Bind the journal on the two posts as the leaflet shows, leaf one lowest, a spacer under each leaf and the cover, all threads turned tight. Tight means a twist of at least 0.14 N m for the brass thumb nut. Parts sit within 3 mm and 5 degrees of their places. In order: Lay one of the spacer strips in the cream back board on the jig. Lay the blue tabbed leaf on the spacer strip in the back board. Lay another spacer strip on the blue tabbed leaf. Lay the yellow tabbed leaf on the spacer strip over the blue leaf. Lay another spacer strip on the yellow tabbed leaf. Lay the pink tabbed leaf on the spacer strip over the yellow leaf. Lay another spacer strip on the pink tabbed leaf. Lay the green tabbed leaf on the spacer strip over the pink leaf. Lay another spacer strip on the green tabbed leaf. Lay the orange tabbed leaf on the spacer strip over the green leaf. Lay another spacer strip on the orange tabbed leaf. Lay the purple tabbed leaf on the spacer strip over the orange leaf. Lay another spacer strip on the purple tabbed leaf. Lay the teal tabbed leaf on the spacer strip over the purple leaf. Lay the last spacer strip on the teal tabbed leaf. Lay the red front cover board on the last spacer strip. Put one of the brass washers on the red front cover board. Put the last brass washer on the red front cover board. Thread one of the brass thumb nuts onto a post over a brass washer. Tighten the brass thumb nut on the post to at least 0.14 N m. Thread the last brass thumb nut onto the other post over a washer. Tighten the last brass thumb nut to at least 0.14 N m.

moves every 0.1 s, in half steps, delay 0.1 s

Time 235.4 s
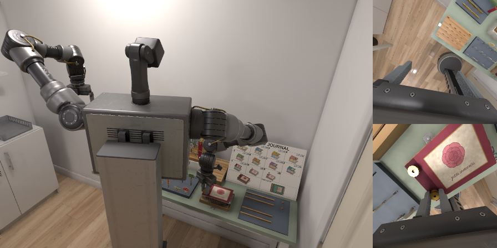C526 R533733506500600500558500419021e591639506 L361628550500600500600500493110e334539496

R500500500500624500500
R500500500500624500500e500506494
R500500500500622500500
R500500500500624500500
R500500500500626500500
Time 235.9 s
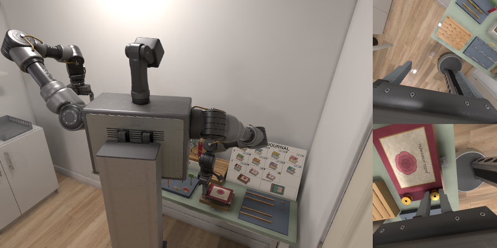C526 R533733506500600500452500412021e591642503 L361628550500600500600500493110e334539496

R500500500500624500500e500506494
R500500500500624500500
R500500500500616500500
R500500500500574500500
R500500500500530500500
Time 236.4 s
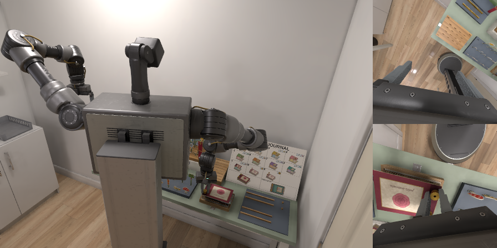C526 R533733506500600500400500503021e591644501 L361628550500600500600500493110e334539496

hold
hold
R500498500500450500510
R500498500500400500507e500490510
R500498500500376500500
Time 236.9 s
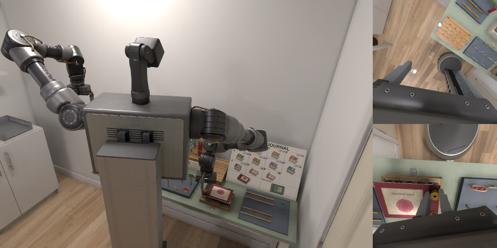C526 R533733506500600500400500504021e591644501 L361628550500600500600500493110e334539496

R500498500500376500500
R500500498500376500500e500490510
R500500500500376500500
R500500500500374500500
R500500500500376500500
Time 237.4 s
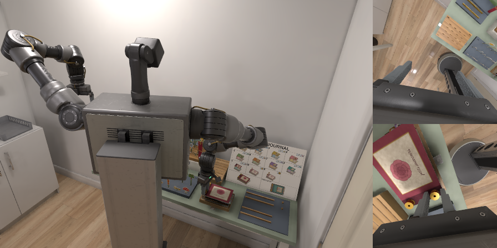C526 R533733506500600500452500412028e591642504 L361628550500600500600500493110e334539496

R500500500500376500500e498488512
R500500500500376500500
R500500498500376500500
R500500498500376500500
R500500500500376500500e496488512
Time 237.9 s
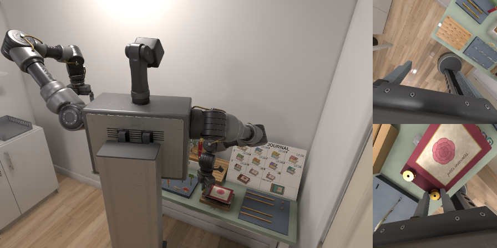C526 R533733506500600500558500419028e590639506 L361628550500600500600500493110e334539496

R500498500500376500500
R500498500500376500500
R500500500500376500500
R500500500500376500500e496488512
R500500500500376500500
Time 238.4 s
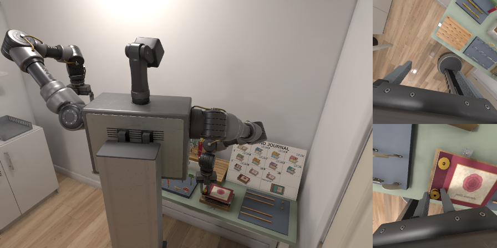C526 R533733506500600500599500517028e590637508 L361628550500600500600500493110e334539496

R500500500500374500500
R500500500500376500500
R500500500500376500500e496490512
R500500500500376500500
R500500500500376500500
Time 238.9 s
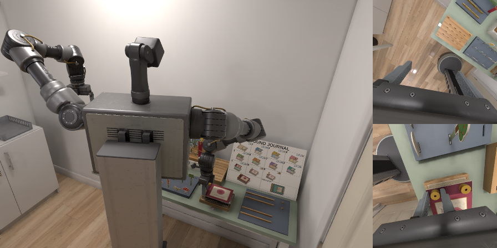C526 R533733506500600500528500596028e588634511 L361628550500600500600500493110e334539496

R500498500500392500484e496486512
R500500500500474500500
R500500500500564500500
R502500500498614500500
R502500498500624500500
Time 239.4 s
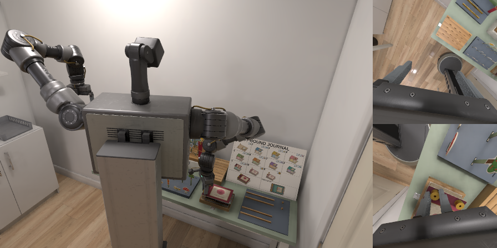C526 R533733506500600501484500599021e587633513 L361628550500600500600500493110e334539496

R502500498500626500500
R500500498500626500500e504510490
R500500500500626500500
R500500500500622500500
R500500500500624500500e504508490
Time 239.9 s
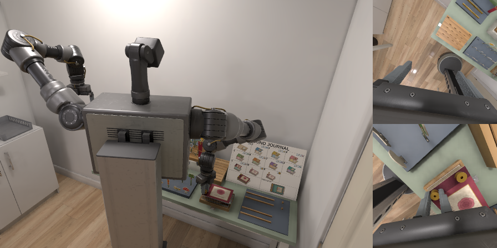C526 R533733506500600500582500557021e589636510 L361628550500600500600500493110e334539496

R500500500500624500500
R498500500500624500500
R498500498500624500500e502508492
R498500498500624500500
R498500498500622500500
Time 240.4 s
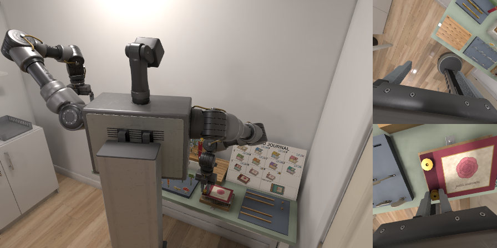C526 R533733506500600500587500451021e590638507 L361628550500600500600500493110e334539496

R498500500500624500500
R498500500500624500500e500508494
R498500500500626500500
R498500500500624500500
R498500500500624500500
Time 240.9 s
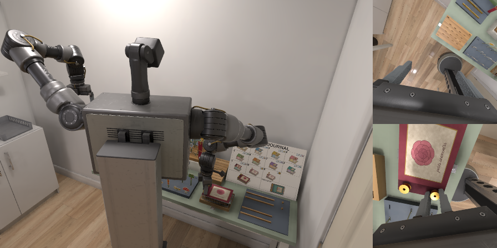C526 R533733506500600500495500400021e591641504 L361628549500600500600500493110e334539496

R498500500500624500500e500508494
R500500500500624500500
R500500502500624500500
R500500502500626500500
R500500500500618500500e498506494
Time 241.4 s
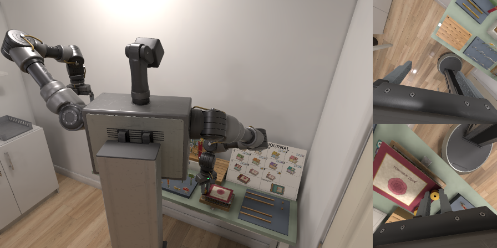C526 R533733506500600500408500460021e591643502 L361628550500600500600500493110e334539496

R500500500500576500500
hold
hold
hold
R500500500500450500510
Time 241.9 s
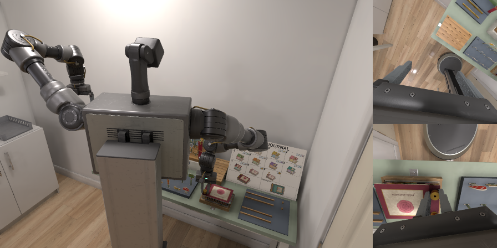C526 R533733506500600500401500515021e591644501 L361628550500600500600500493110e334539496

R500500500500400500507
R500500500500378500500
R500498500500378500500e498488512
R500498500500376500500
R500500500500376500500
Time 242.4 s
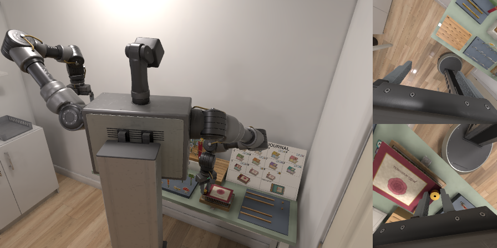C526 R533733506500600500419500441028e591643502 L361628550500600500600500493110e334539496

R500502498500376500500e498490510
R500500498500376500500
R500498500500376500500
R500500500500378500500
R500500500500376500500
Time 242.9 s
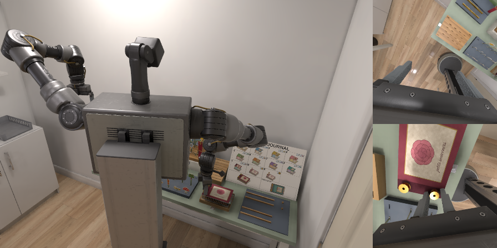C526 R533733506500600500517500402028e591640505 L361628550500600500600500493110e334539496

R500500500500376500500e498490512
R500500500500376500500
R500500500500376500500
R500500500500376500500e498486512
R500498500500374500500
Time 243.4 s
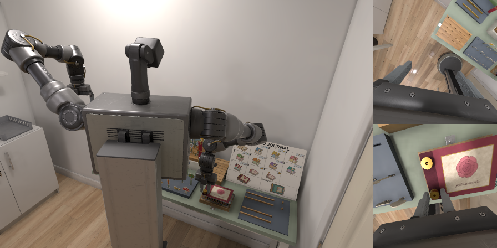C526 R533733506500600500596500472028e590638507 L361628550500600500600500493110e334539496

R500500500500376500500
R500500500500376500500
R500500500500376500500
R500500500500376500500e496486514
R500500500498376500500
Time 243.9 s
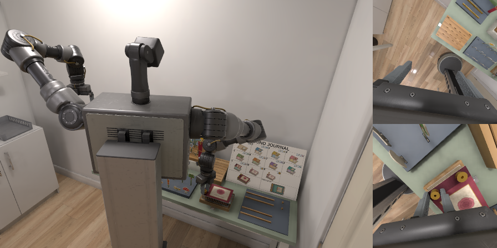C526 R533733506500600500567500574028e589636510 L361628550500600500600500493110e334539496

R500498500498376500500
R500500500500376500500
R500500500500392502484
R500500498500476500500
R502500498500566500500e502502498
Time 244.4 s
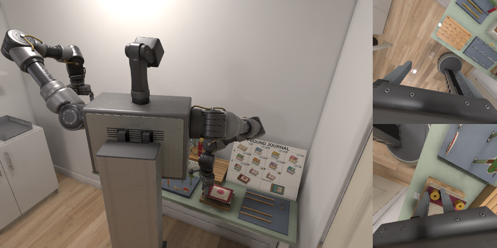C526 R533733506500600500466500594028e588633513 L361628550500600500600500493110e334539496

R500500498500614500500
R500500500500622500500
R500500500500624500500
R500500500500626500500
R500500500500624500500e504508490
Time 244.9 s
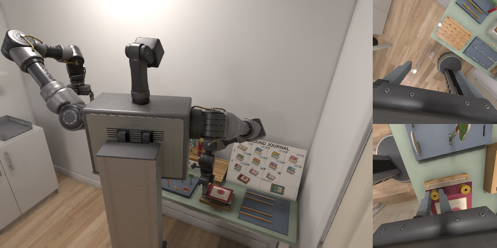C526 R533733506500600500549500587020e589635511 L361628550500600500600500493110e334539496

R500500500500624500500
R500500500500624500500
R500500500500624500500
R500500500500624500500e504508492
R500500498500624500500
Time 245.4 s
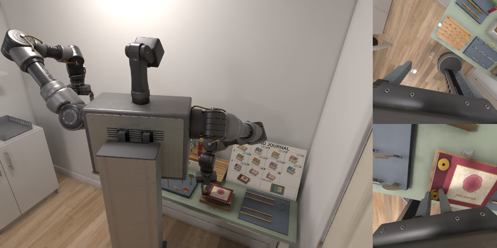C526 R533733506500600500600500494020e590638507 L361628550500600500600500493110e334539496

R500500498500626500500
R500500500500624500500
R500500500500624500500e500506494
R498500500500624500500
R498500500500624500500
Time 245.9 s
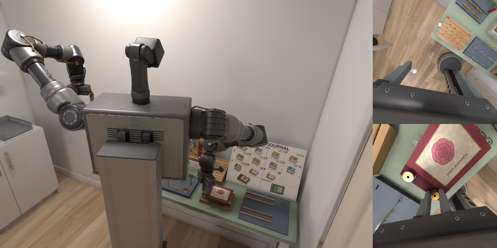C526 R533733506500600500538500408020e591640505 L361628550500600500600500493110e334539496

R500500500500624500500
R500500500500624500500
R500500500500624500500e498506494
R500500500500622500500
R500500500500624500500
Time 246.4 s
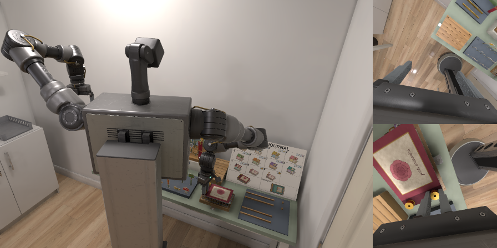C526 R533733506500600500434500425020e591643502 L361628550500600500600500493110e334539496

R500500500500624500500
R500500500500616500500e498506496
R500500500500574500500
R500500500500530500500
hold
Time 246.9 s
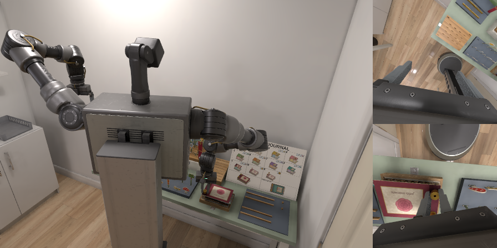C526 R533733506500600500401500513020e591644501 L361628550500600500600500493110e334539496

hold
R500500500500450500510
R500498500500400500508
R500498500500378500500
R500500500500376500500e498488512
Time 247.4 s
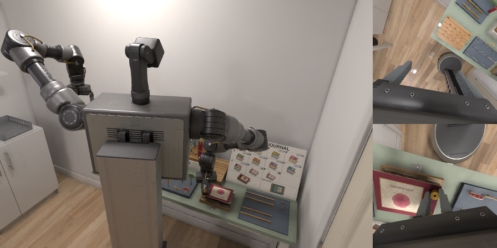C526 R533733506500600500402500482028e591644501 L361628550500600500600500493110e334539496

R500500500500374500500
R500500500500374500500
R500500498500376500500
R500500498500376500500e496490512
R500500500500376500500
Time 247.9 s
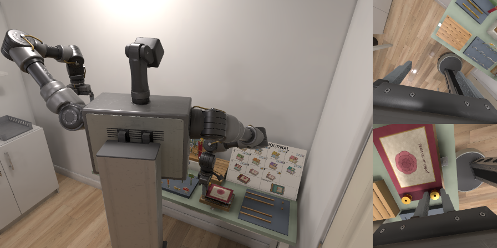C526 R533733506500600500473500404028e591642503 L361628550500600500600500493110e334539496

R500500500500376500500
R500500500500378500500
R500498500500376500500e496488512
R500498500500374500500
R500500500500374500500
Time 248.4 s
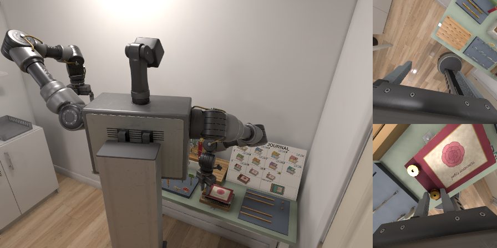C526 R533733506500600500574500433028e590639506 L361628550500600500600500493110e334539496

R500500500500376500500
R500500500500376500500e498490512
R500500500500376500500
R500500500500378502500
R500500500500376502500e498486510
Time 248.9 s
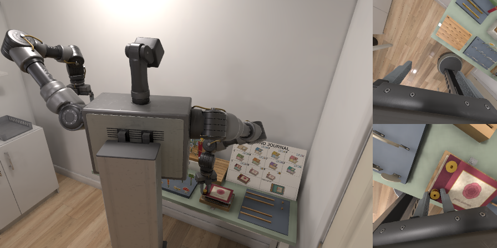C526 R533733506500600500596500528028e589637509 L361628550500600500600500493110e334539496

R502500498500376500500
R500500500500374500500
R500500500500376500500
R500500500500376500500
R500498500500392500484e494486514
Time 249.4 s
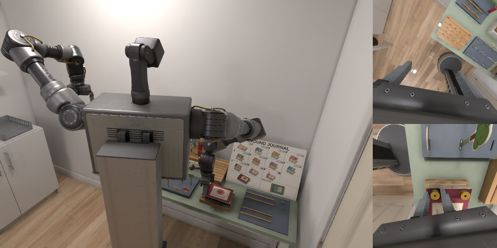C526 R533733506500600500506500600028e588634511 L361628550500600500600500493110e334539496

R500498500500476500500
R500500500500566500500
R500500498500614500500
R500500498500626500500
R500500500500626500500e504508492
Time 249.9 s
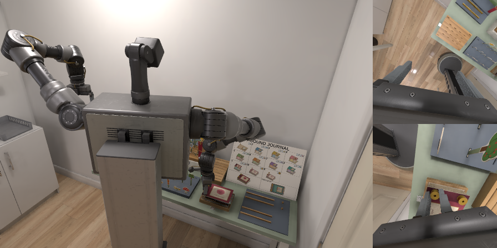C526 R533733506500600500506500600021e588634512 L361628550500600500600500493110e334539496

R500500500500624500500
R500500500500624500500
R500500500500624500500
R500500500500626500500e504508490
R500500500500624500500
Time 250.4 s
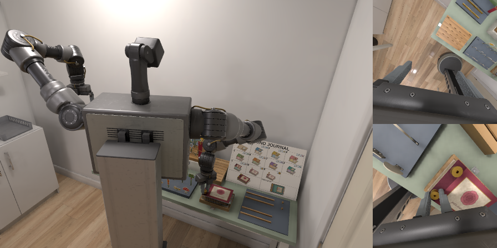C526 R533733506500600500592500538021e589637509 L361628550500600500600500493110e334539496

R500500500500624500500
R500500500502624500500
R500500500502624500500e502508492
R500500498500624500500
R500500498500624500500
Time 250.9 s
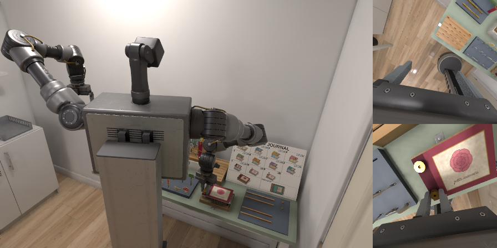C526 R533733506500600500575500433021e590639506 L361628550500600500600500493110e334539496

R500500500500624500500
R500500500500624500500e502508492
R500500500500624500500
R500500500500624500500
R500500500500626500500e504508490
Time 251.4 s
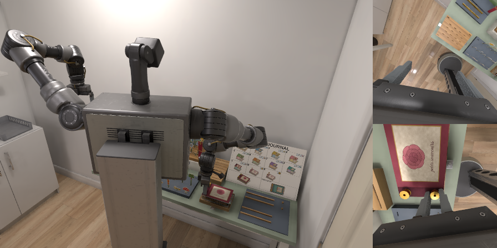C526 R533733506500600500484500401021e591642504 L361628550500600500600500493110e334539496

R500500500500624500500
R500500500502624500500
R500500500502624500500e502506492
R500500500500616500500
R500500500500576500500
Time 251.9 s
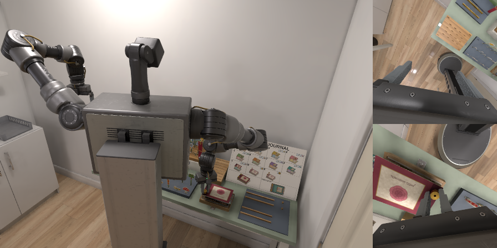C526 R533733506500600500404500471021e591644501 L361628550500600500600500493110e334539496

R500500500500530500500
hold
hold
R500500500500454500510
R500500500500406500508
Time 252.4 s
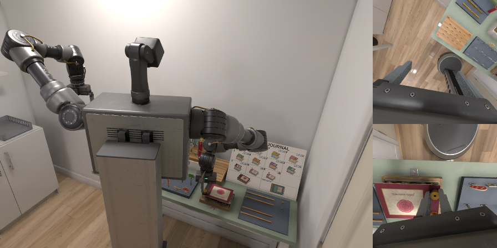C526 R533733506500600500401500515020e591644501 L361628550500600500600500493110e334539496

R500500500500384500500e500490510
R500500500500382500500
R500498500500382500500
R498498500500382500500
R500500500500384500500e498490512
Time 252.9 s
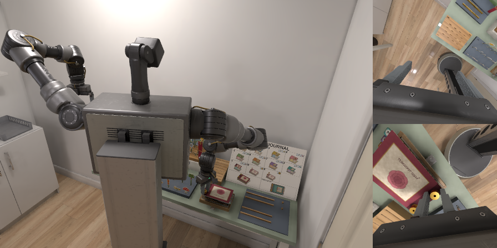C526 R533733506500600500424500436028e591643502 L361628550500600500600500493110e334539496

R500500498500382500500
R500500500500382500500
R500500500500382500500
R500500500500382500500e498488510
R500500498500382500500
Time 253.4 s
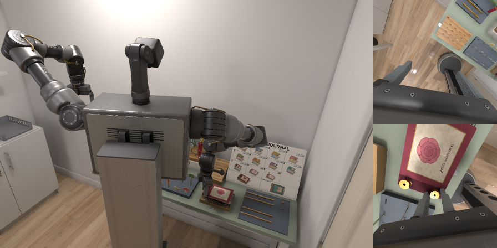C526 R533733506500600500529500404028e591641505 L361628550500600500600500493110e334539496

R500500500500382500500
R502500500500382500500
R500500500500382500500e496490512
R500500500500396500484
R500498500500456500500
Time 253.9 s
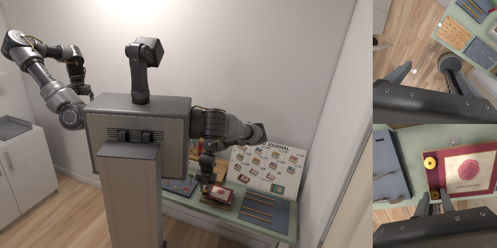C526 R533733506500600500598500479028e590638507 L361628550500600500600500493110e334539496

R500500500500528500500
R500500500500582500500
R500500500500608500500
R500500500500616500500e502506494
R500500500500614500500
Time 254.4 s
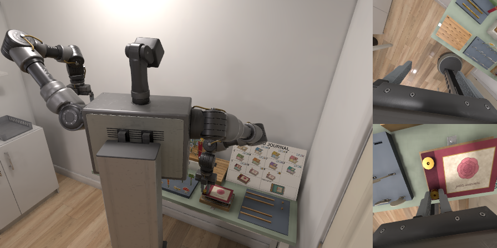C526 R533733506500600500593500464020e590639506 L361628550500600500600500493110e334539496

R500500500500594500500
R500500500500568500500
R500500498500538500500
hold
hold
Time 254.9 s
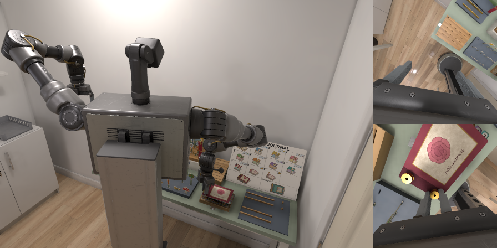C526 R533733506500600500538500408020e591640505 L361628550500600500600500493110e334539496

hold
R502500498500502500516
hold
hold
hold
R500488500
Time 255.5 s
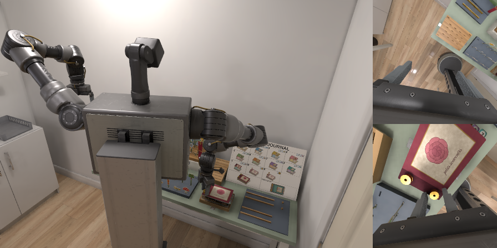C526 R533733506500600500536500407036e591640505 L361628550500600500600500493110e334539496

R500468502
R512452498500484500500
R536448493500458500500
R560450488500432500500
R577454484500414500500e566440448
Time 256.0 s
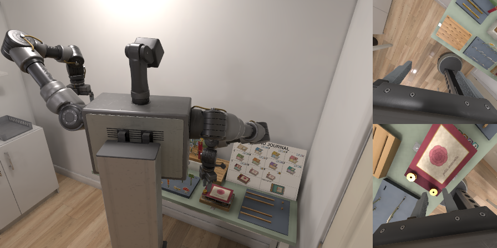C526 R536724505500600500548500413036e595635505 L361628550500600500600500493110e334539496

R585456483500404500500
R587456483500402500500
R581458485500408500500
R568462486500420500500
R552470490500436500500
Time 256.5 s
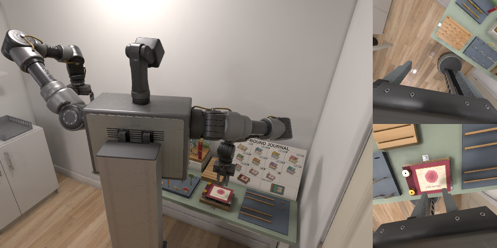C526 R557713501500600500597500475036e612620487 L361628550500600500600500493110e334539496

R536480493500456500500
R522490497500476498500
R510496500500490498500
hold
hold
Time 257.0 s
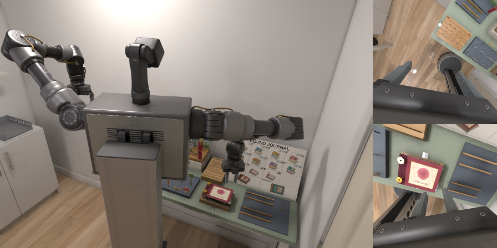C526 R566708500500600500600500510036e617614477 L361628549500600500600500493110e334539496

hold
hold
hold
hold
hold
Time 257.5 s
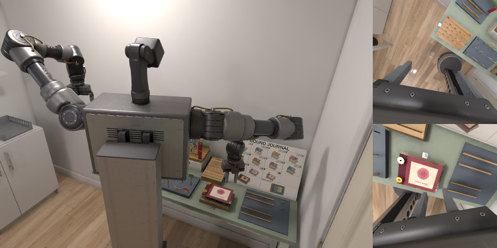C526 R566708500500600500599500510036e617614477 L361628550500600500600500493110e334539496

hold
hold
hold
hold
hold
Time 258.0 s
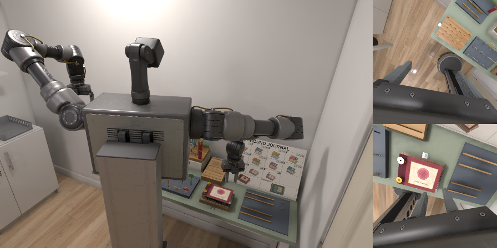C526 R566708500500600500600500510036e617614477 L361628550500600500600500493110e334539496

done
